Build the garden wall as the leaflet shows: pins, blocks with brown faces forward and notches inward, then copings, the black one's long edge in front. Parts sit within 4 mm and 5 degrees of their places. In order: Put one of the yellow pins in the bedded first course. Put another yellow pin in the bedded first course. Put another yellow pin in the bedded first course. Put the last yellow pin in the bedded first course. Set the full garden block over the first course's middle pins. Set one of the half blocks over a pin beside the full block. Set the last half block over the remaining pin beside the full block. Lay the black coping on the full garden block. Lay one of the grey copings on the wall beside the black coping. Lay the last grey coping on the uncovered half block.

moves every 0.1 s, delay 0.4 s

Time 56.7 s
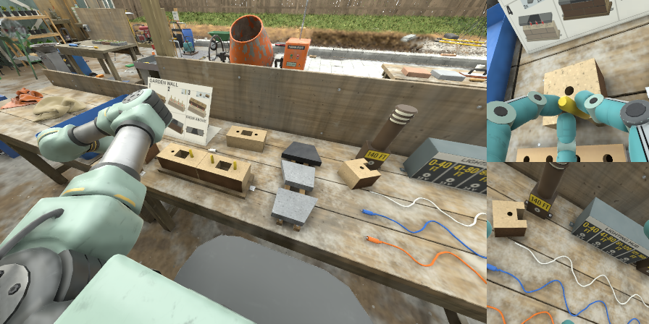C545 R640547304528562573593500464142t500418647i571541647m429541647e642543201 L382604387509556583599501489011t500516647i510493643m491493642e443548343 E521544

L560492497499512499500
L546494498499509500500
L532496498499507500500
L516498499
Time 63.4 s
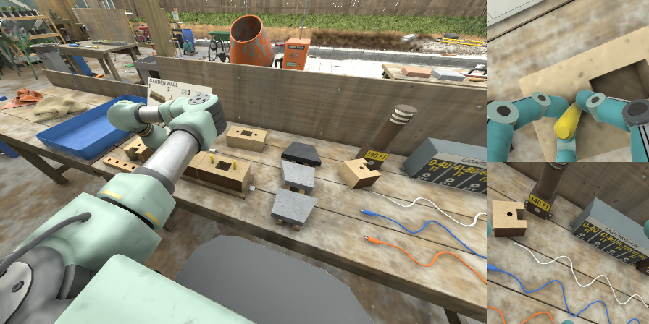C545 R640547304528562573593500464142t500418647i571541647m429541647e641544201 L420616387516590541597495475008t500517647i508496641m492494641e475552340 E521544

Li498501499
Li499501499
L499501499t500499500m500501500
L499499499t500501500i501500500m499500500
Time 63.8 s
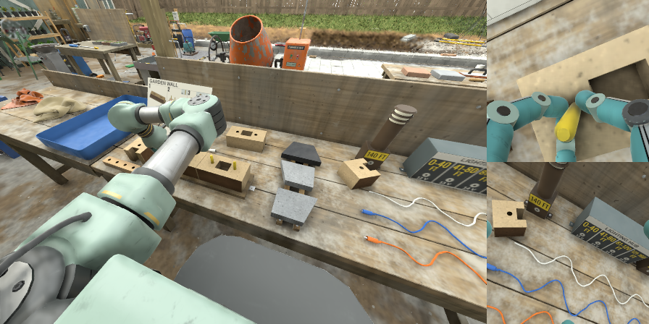C545 R640547304528562573593500464142t500418647i571541647m429541647e641544201 L420616387516590541597494475008t500517646i508496641m493493641e475552340 E521544

Lt500502500i502499501m499499500
hold
hold
Li499500500
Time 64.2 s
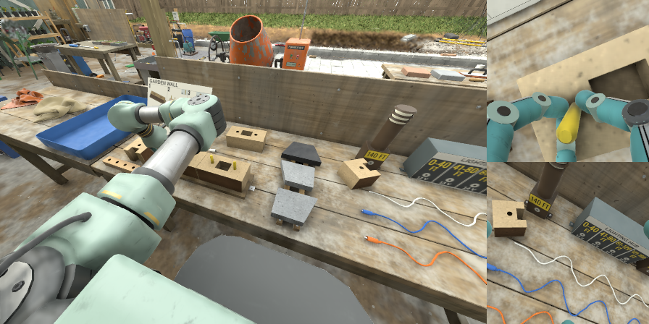C545 R640547304528562573593500464142t500418647i571541647m429541647e641544201 L420616387516590541597494475008t500517647i507496640m492493641e475552340 E521544

Li499500500
Lm501501500
hold
hold
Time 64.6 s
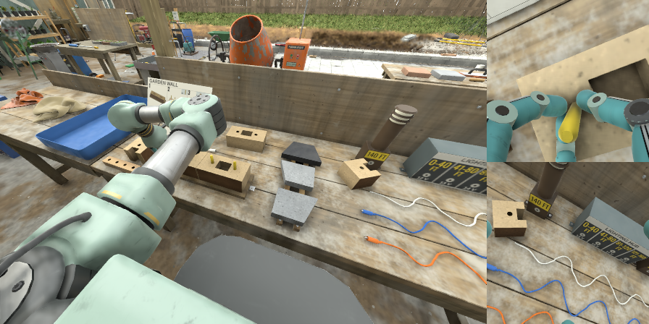C545 R640547304528562573593500464142t500418647i571541647m429541647e641544201 L420616387516590541597494475011t500518646i509495641m491492641e476551340 E521544

hold
L499496500t500504500i503499500m498499500
L499493500t500516500i514492503m486493503
L499486500t500523500i523487505m477488505
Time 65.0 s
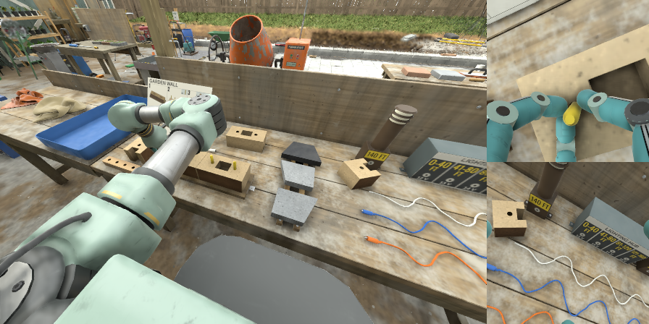C545 R640547304528562573593500464142t500418647i571541647m429541647e641544201 L420616387516590541597494475010t500519646i508495641m492493641e476551340 E521544

L499480499t500525500i529483505m471485505
L499473499t500525500i530483503m470484503
L498469498501500500500t500525500i528483501m471485501
L496464495503499501500t500524500i527484500m473485500
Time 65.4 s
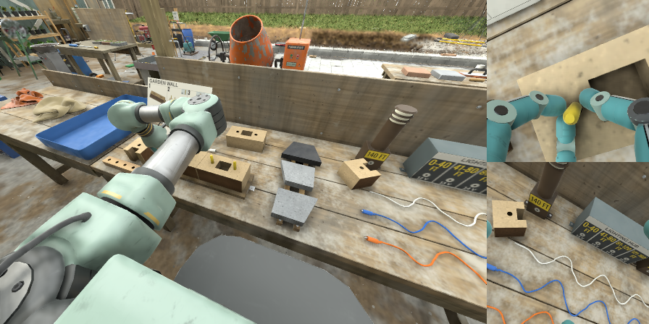C545 R640547304528562573593500464142t500418647i571541647m429541647e641544201 L420615387516590541597495475026t500528647i515492643m485490643e476550340 E521544

L492461490505498502500t500523500i524486499m475486499
L487456484508496504500i517490499e505470493
L482451478511495506500t500508500e507467491
L478447473514494508500t500506499e508466489
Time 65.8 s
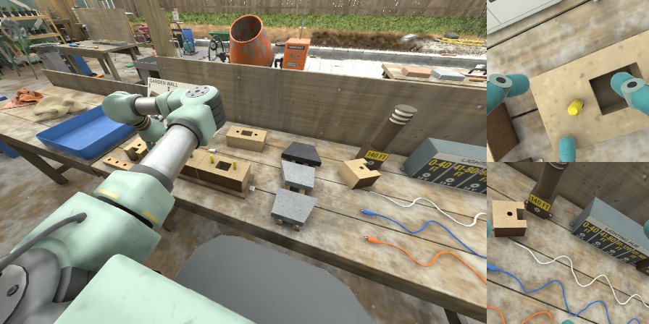C545 R640547304528562573593500464142t500418647i571541647m429541647e641544201 L420606387516590541597495475101t500560647i550471648m450471648e476544339 E521544

L476445470516493509500t500503499e507466488
L475445469516493509500
L474446469516493509500
L474446470516493510500
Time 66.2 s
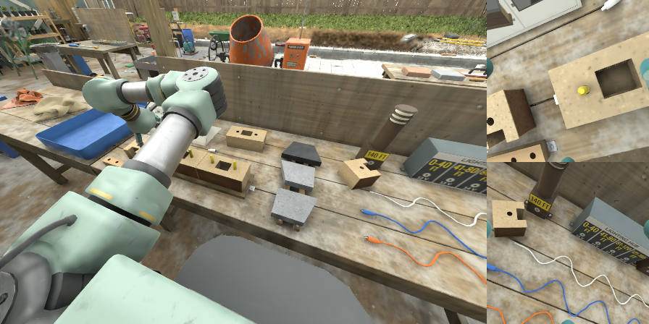C545 R640547304528562573593500464142t500418647i571541647m429541647e641543201 L416591382509586550598502479142t500580647i571459647m429459647e478532336 E521544

L475447470516493509500
L477450472515493509500
L480456475513494507500e497474488
L484467481510495506500e498481490
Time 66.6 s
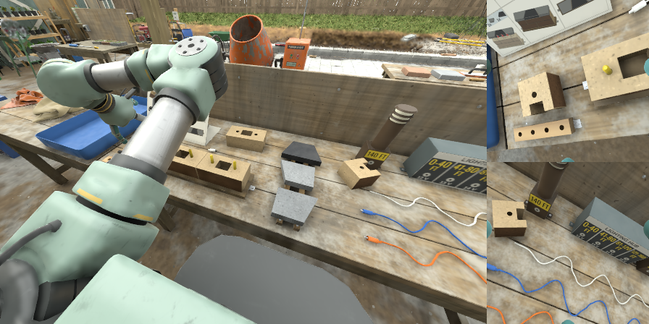C545 R640546304528562573593500464142t500418647i571541647m429541647e641543201 L407572372496575566598516489142t500582646i571459647m429459647e478520332 E521544

L488477487507497504500
L493488493504498502500
hold
hold
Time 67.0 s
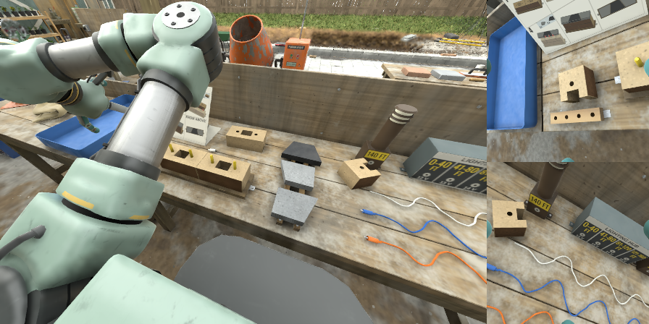C545 R640546304528562573593500464142t500418647i571541647m429541647e641543201 L400556364483561577596526500142t500582646i571459647m429459647e477510328 E521544

hold
hold
hold
B502503506
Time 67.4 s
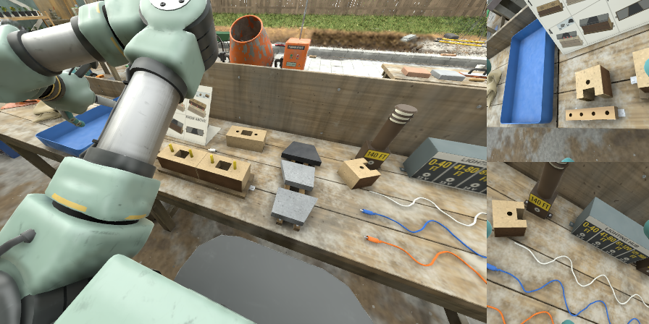C545 R640546304528562573593500464142t500418647i571541647m429541647e641543201 L397551362480557580596529503142t500582646i571459647m429459647e477509327 E521544

B506509516
B511517529
L495502503 B515524540
B519531552
B522537562
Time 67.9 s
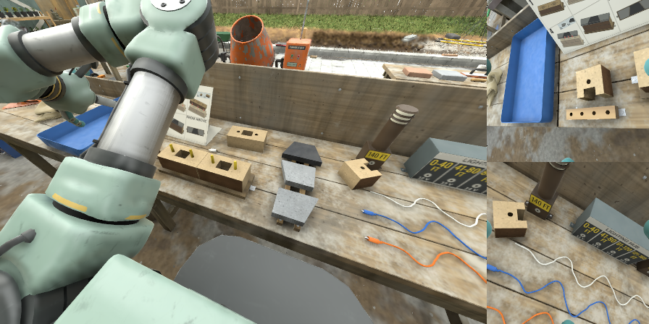C545 R640547304528561574593500464142t500418647i571541647m429541647e640543203 L397550362480557580596529504142t500582646i571459647m429459647e476509328 E521544

B525542570
B527546576
B528550582
B528552584
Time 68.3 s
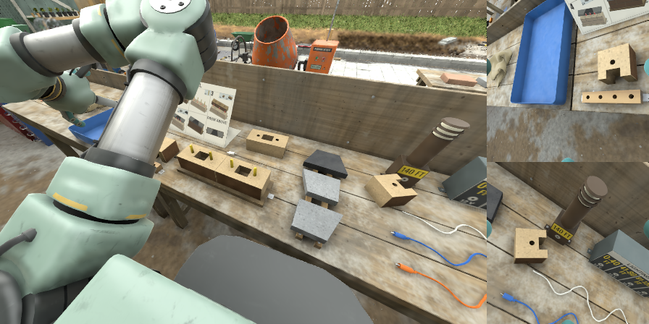C545 R640547305528562573593500464142t500418647i571541647m429541647e641543202 L397551362480557579596529503142t500582646i571459647m429459647e475509328 E521544

B529551586
B529551584
B529549582
B527547577
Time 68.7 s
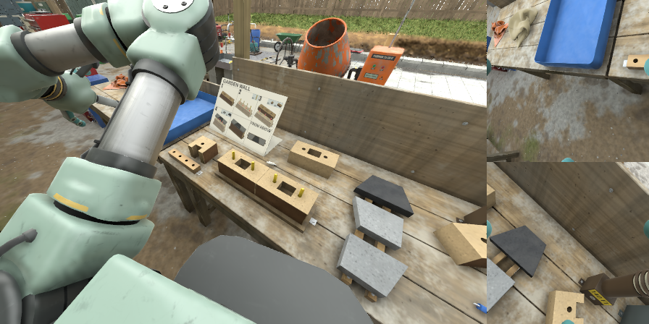C545 R641546305528562574593500464142t500418647i571541647m429541647e643543203 L398551362480557580596529503142t500582646i571459647m429459647e479509328 E521544

B524542572
B521538563
B519532554
B516526543
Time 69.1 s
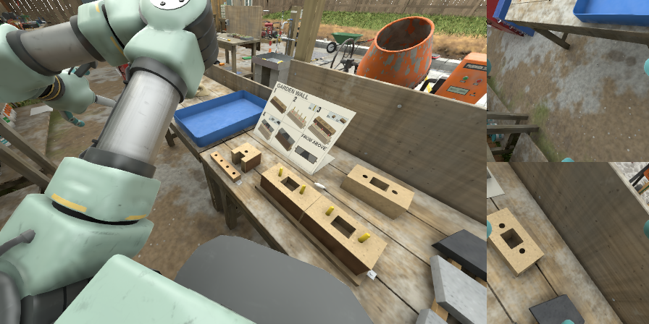C545 R640547303528562573593500464142t500418647i571541647m429541647e640543200 L397551361480557579596529503142t500582646i571459647m429459647e475508326 E521544

B512519532
B507511519
hold
hold
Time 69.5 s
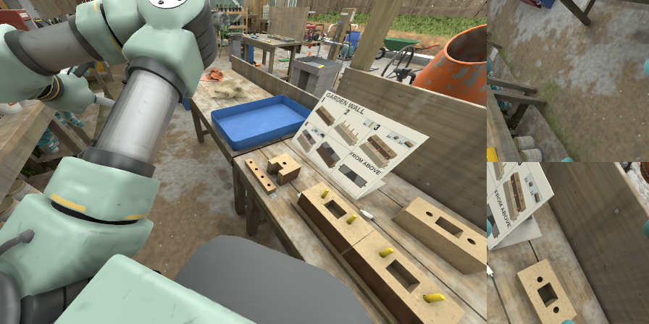C545 R640546303528562573593499464142t500418647i571541647m429541647e642543200 L397552361480557579596528503142t500582646i571459647m429459647e477508326 E521544

hold
hold
hold
hold
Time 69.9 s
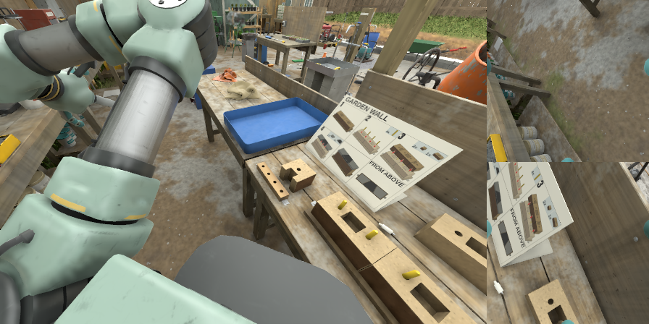C545 R640546303528562573593500464142t500418647i571541647m429541647e642543200 L397551361480557580596529503142t500582646i571459647m429459647e477508326 E521544

hold
hold
hold
hold
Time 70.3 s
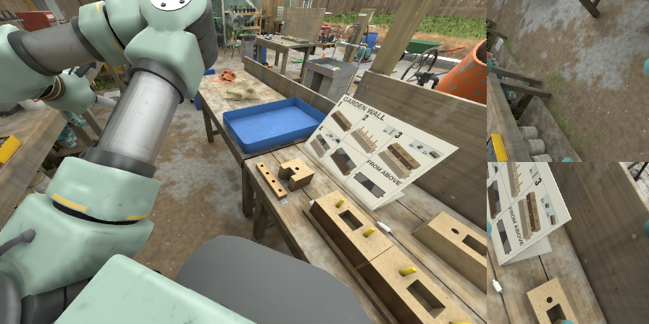C545 R640547304528562573593500464142t500418647i571541647m429541647e641543201 L397551362480557580596529503142t500582646i571459647m429459647e477509327 E521544

hold
hold
hold
E489499
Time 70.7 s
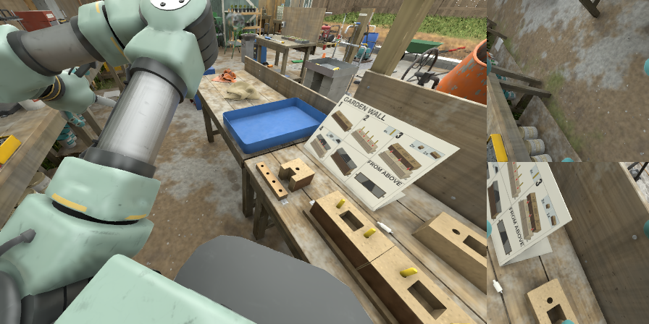C545 R640546304528562573593500464142t500418647i571541647m429541647e641543201 L397551362480557580596529503142t500582646i571459647m429459647e477508327 E521544

E465498
E430496
E396494
E370492
